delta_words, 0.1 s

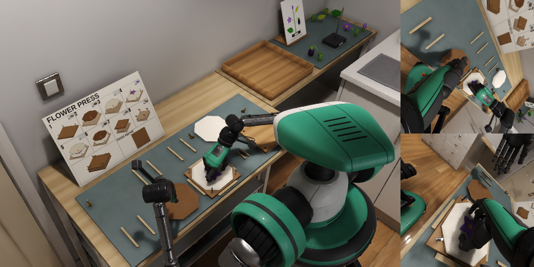R 60 1139 894, 0 100 0, -69 0 -73, 38, tips 15 10 115, 15 83 116, 6 43 74, -10 42 63, -22 39 58. L -69 960 760, 56 24 79, 46 -88 -6, 30, tips 56 -104 74, 27 -143 97, 5 -153 102, -18 -145 97, -39 -120 89. Base. Camera 1173, 0 71 70, 100 0 0

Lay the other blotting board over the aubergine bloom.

R up 3 open 1t500500500i499500500m500500500r500500502l500500502 L open 1t500500500i500500500m500501500r500500500l500497496 B500500500
